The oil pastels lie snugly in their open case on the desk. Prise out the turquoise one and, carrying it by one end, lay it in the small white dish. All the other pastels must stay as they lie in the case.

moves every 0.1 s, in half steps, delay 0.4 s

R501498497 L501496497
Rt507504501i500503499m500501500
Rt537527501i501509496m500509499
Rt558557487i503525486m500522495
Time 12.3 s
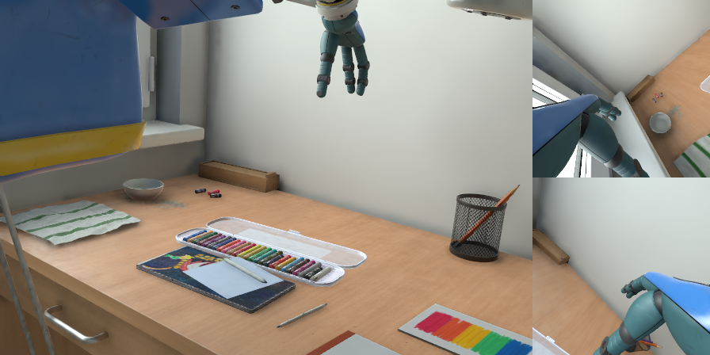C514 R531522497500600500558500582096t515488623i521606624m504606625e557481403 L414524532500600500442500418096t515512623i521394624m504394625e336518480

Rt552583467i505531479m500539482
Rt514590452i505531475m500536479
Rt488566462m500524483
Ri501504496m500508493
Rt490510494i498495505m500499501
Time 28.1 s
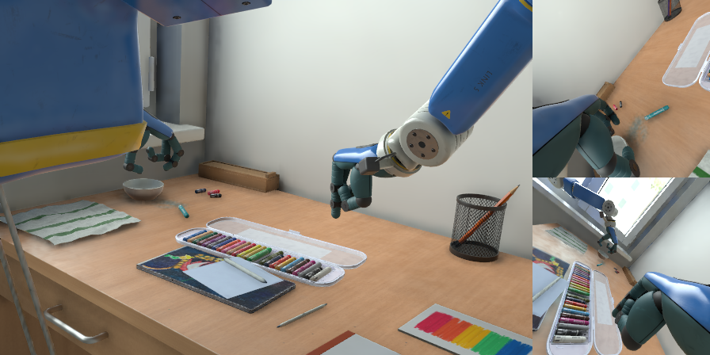C514 R530565460482595525458469586000t521544580i517548625m506544574e562467374 L448573530498600502419499441025t516482607i517426608m506456574e354535480

L512506482497516499500t500502500i500503500m500500501
L514506481497518499500t500498500
L513506479499518498500i500501501m500500501
L512506482499516498500t501496499i501504499m500500499
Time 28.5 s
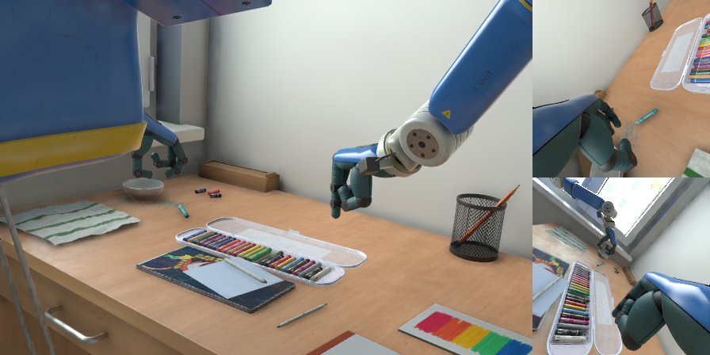C514 R530565460482595525458469586000t521544580i517548625m506544574e562467374 L451575526499600501413500451014t517473607i517432608m506456574e354534480

L511504485500512500500t501490496i502511495m500500497
L508502488500510500500t500499499i500502499m500500499
L504502490500508500500t500501501i499497501m500500501
Li499493503
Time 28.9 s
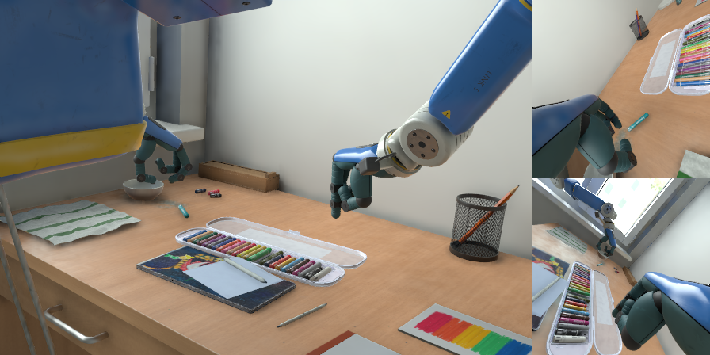C514 R530565461482595525458469586000t521544580i517548625m506544574e562467374 L453576522500600500408500462012t517472607i517435608m507457575e355534481

hold
hold
L514510514
L529524527
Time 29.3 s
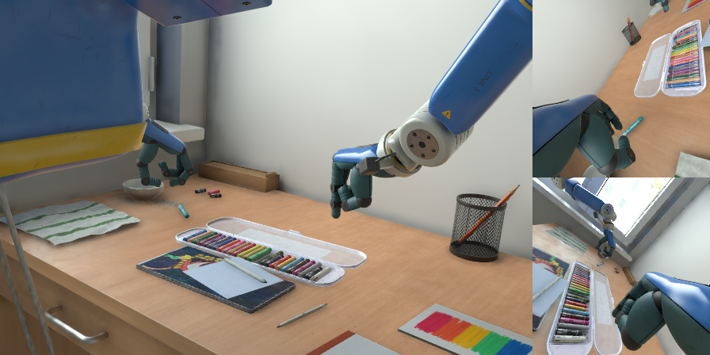C514 R530565460482595525458469586000t521544580i517548625m506544574e562467374 L455577520500600500405500468008t517470606i518437607m507457574e356534482

L535538533
L529542529
L518542516
L508534508
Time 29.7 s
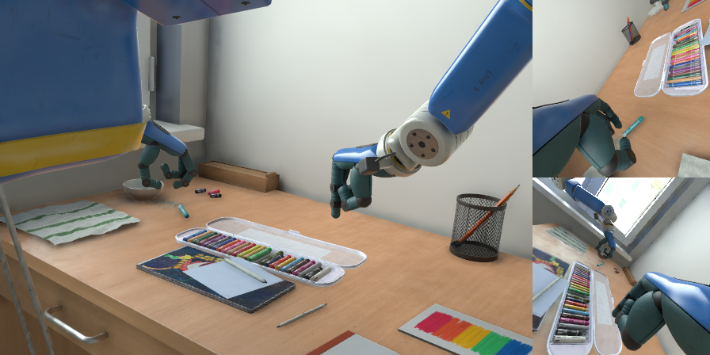C514 R530565460482595526458469586000t521544580i517548625m506544574e562467374 L457579522500600500405500468010t517471606i518435608m507457574e357534483

L501526502
L500518500
L499510498
hold
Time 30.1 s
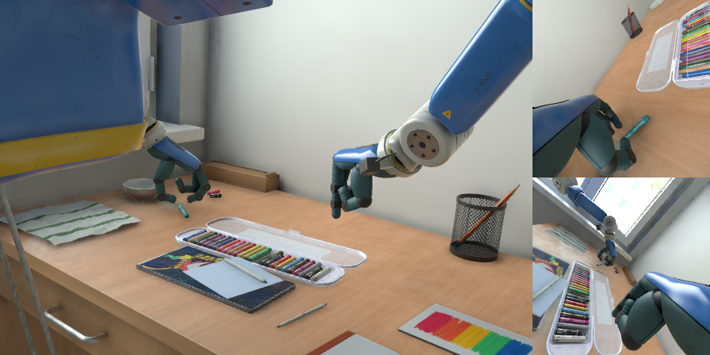C514 R530565461482595525458469586000t521544580i517548625m506544574e562467374 L462588527500600500405499468010t517471606i518435608m507457574e365536484

hold
Lt500495500i500504501
hold
Li500504500
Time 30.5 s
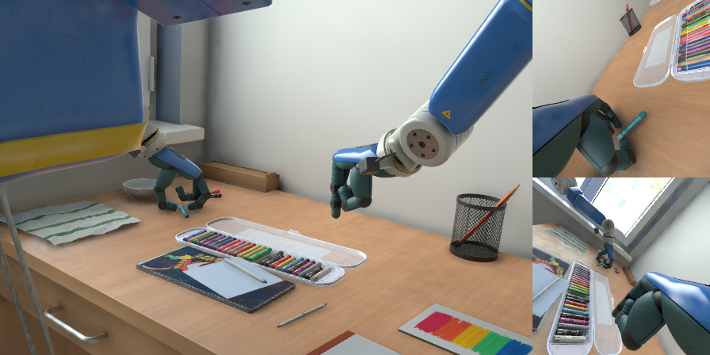C514 R530565460482595525458469586000t521544580i517548625m506544574e562467374 L462591527500600500405500468010t517471606i518435607m507457574e366537484

Li500505500
Lt500499500
Lt500503500i500504500
Lt500504500i500504500
Li500504501
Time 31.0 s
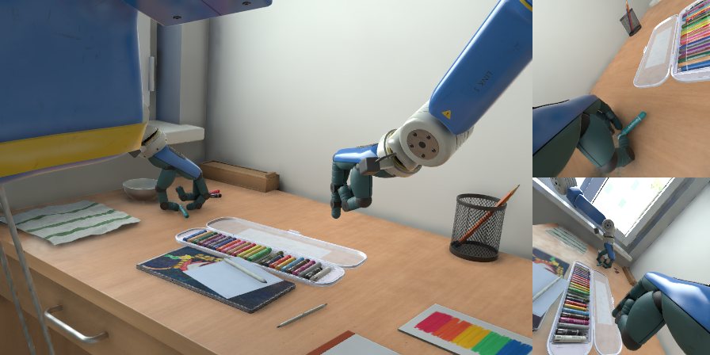C514 R530565460482595525458469586000t521544580i517548625m506544574e563467374 L462591527500600500405500468004t517466606i518439607m507457574e366537484

Li500504501
Li500504500
Lt500499500i500501500
Lt500496499i500502499m500500498
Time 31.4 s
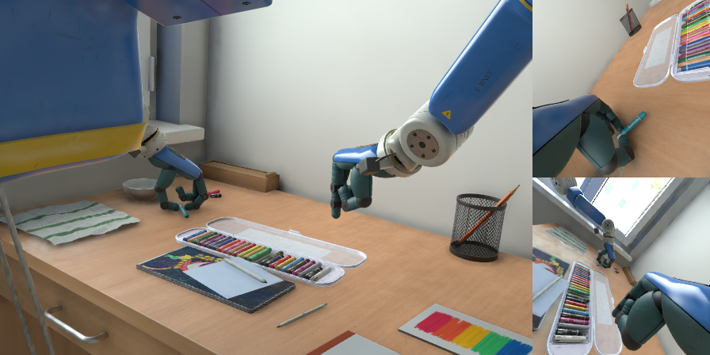C514 R530565460482595525458469586000t521544580i517548625m506544574e562467374 L462591527500600500405500468003t517468606i519443607m507457574e366537484

Lt501495499m500500497
Li501503499m500500497
Lm500500497
Lt500497499m500500497
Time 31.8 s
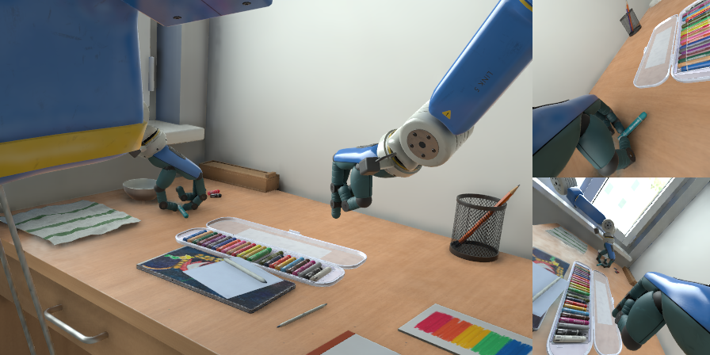C514 R530565460482595525458469586000t521544580i517548625m506544574e562467374 L463591527500600500405500468003t517469606i519447607m507457574e366537484

Lm500500497
Lt500498499m500500497
hold
L497500499i500504499m500500497
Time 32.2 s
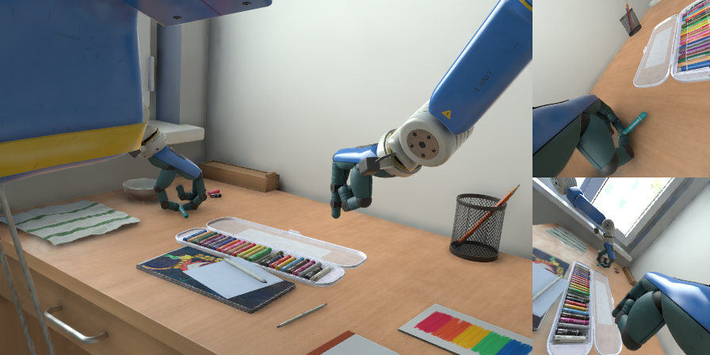C514 R530565460482595525458469586000t521544580i517548625m506544574e562467374 L462591527500600500405500468000t518466606i519447607m507456571e366537484

hold
hold
Lm500499498
L497500499
L497492499
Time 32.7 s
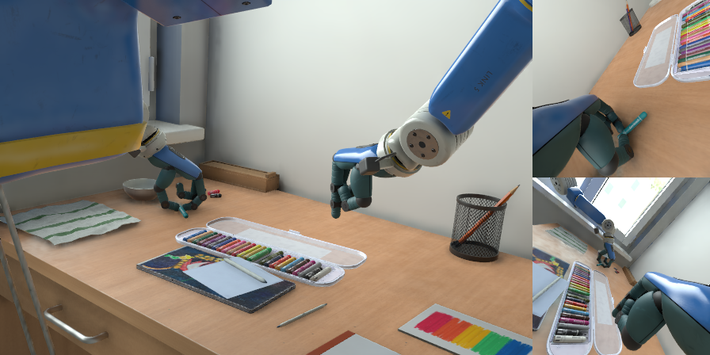C514 R530565460482595525458469586000t521544580i517548625m506544574e562467374 L462591527500600500405500468000t518466606i520447608m507456567e366537484

L495482498
L495468498
L495456498
L494440500
L489430505503496501500
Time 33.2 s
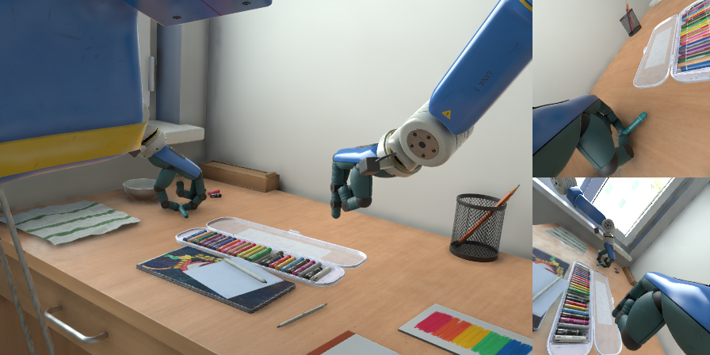C514 R530565460482595525458469586000t521544580i517548625m506544574e562467374 L462591527500600500405500468000t518466606i519447608m507455564e366537484

L472430516509488505500
L453438528515480509500i501504497
L438458539517474510500
L431478542520472511500
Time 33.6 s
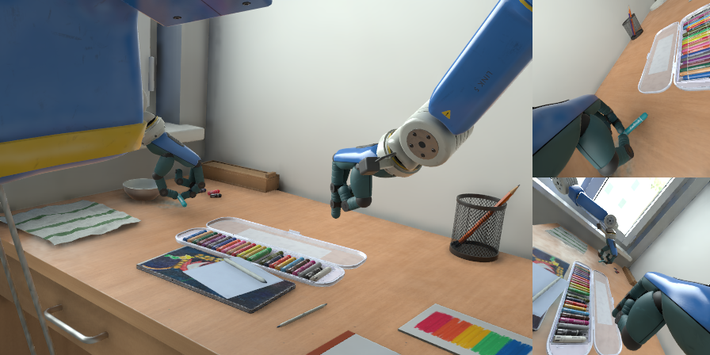C514 R530565460482595525458469586000t521544580i517548625m506544574e562467374 L461583527500600500405500468000t518466606i519447608m507455564e364535485

L425492544521470513500
L427498543521472513500
L435500540520474511500
L441502535517476510500
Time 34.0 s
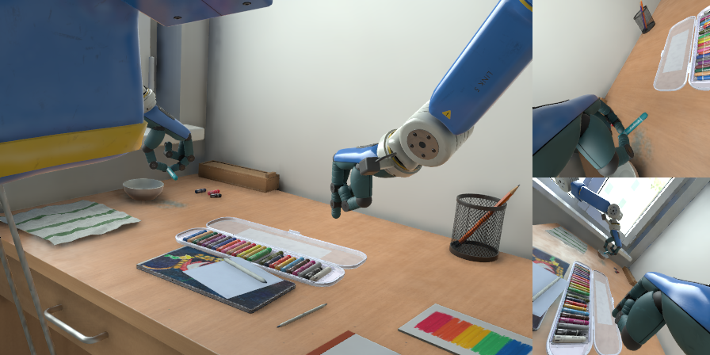C514 R530565460482595525458469586000t521544580i517548625m506544574e562467374 L454571532495600508410499457000t518466606i519447608m507455564e358531487

L452502526515482509500
L466500518509486507500
L482500510506492504500
hold
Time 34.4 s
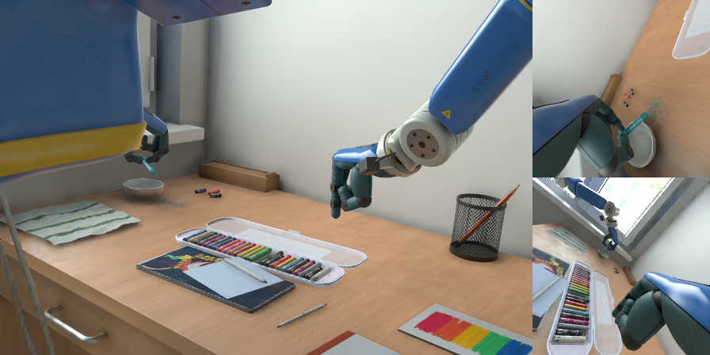C514 R530565460482595525458469586000t521544580i517548625m506544574e562467374 L439571542484597520420499440000t518466606i519447608m507455564e352530484

hold
hold
hold
L499496498
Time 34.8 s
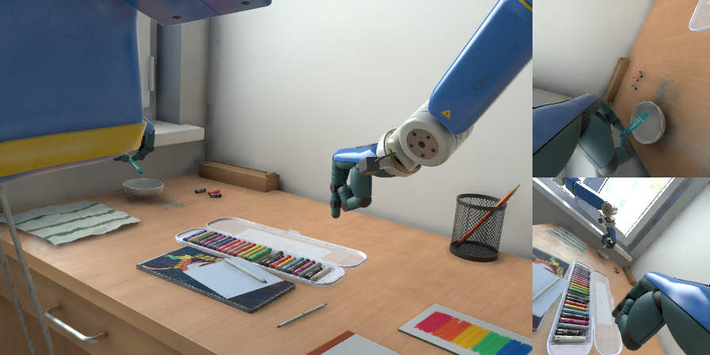C514 R530565460482595525458469586000t521544580i517548625m506544574e562467374 L432571546477594524427500432000t518466606i519447608m507455564e350530482

hold
L501496497
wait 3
L506504504
L513514510
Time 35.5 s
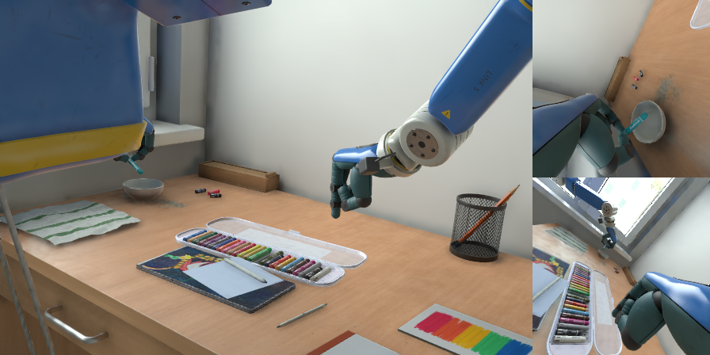C514 R530565461482595525458469586000t521544580i517548625m506544574e562467374 L432571546477594525427500432000t518466606i519447608m507455564e350530482

L518528516
L518536516503500501500
L514536512
L508532503
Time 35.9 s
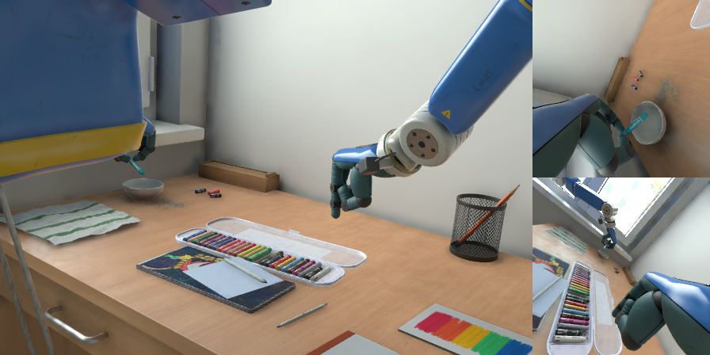C514 R530565460482595525458469586000t521544580i517548625m506544574e562467374 L433572547477594525427500432000t518466606i519447608m507455564e351530482

L501524502
L500518500
L500512500
L499508498
